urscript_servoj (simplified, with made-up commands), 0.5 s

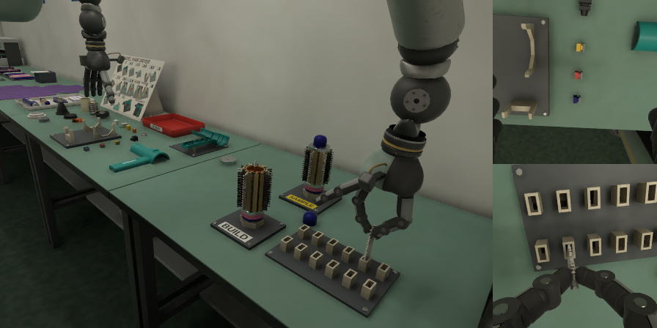R joints 86 68 -121 79 -54 10 12, 461 -524 97, 0 10 -99, -1 99 10, 0, tips 0 -11 145, 23 100 131, 0 7 146, -23 98 133. L joints -46 120 9 115 -45 3 -139, 401 437 183, 0 0 -100, 0 -100 0, 126, tips 0 76 145, 23 -74 147, 0 -74 147, -23 -74 147. Torso joints 826. Base. Camera -48 -697 404, 67 64 -38, 70 -71 4
right: servoj([1.4989, 1.1955, -2.1137, 1.3805, -0.9417, 0.1832, 0.2102])
right: rq_move(255)
right: set_thumb([0.000, -0.011, 0.145])
right: set_index([0.023, 0.100, 0.131])
right: set_middle([0.000, 0.007, 0.146])
right: set_ring([-0.023, 0.098, 0.133])
left: servoj([-0.8099, 2.0946, 0.1601, 2.0091, -0.7821, 0.0497, -2.4207])
left: rq_move(0)
left: set_thumb([0.000, 0.076, 0.145])
left: set_index([0.023, -0.074, 0.147])
left: set_middle([0.000, -0.074, 0.147])
left: set_ring([-0.023, -0.074, 0.147])
set_torso([0.826])
set_base([0.000, 0.000, 0.0000])

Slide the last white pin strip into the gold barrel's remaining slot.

right: servoj([1.7041, 1.2537, -2.1465, 1.4822, -1.1190, 0.1812, 0.0835])
right: rq_move(254)
right: set_thumb([0.000, -0.004, 0.142])
right: set_index([0.023, 0.088, 0.140])
right: set_middle([0.000, -0.004, 0.142])
right: set_ring([-0.023, 0.090, 0.139])
left: servoj([-0.8068, 2.0940, 0.1593, 2.0102, -0.7838, 0.0504, -2.4207])
set_base([0.000, 0.000, 0.0001])
